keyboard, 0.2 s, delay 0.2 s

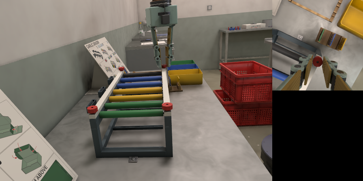R 109 205 973, 0 100 0, 98 0 20, 29. Base. Camera 372, -3 32 95, 100 9 0

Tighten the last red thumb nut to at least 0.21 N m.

> e2 x15
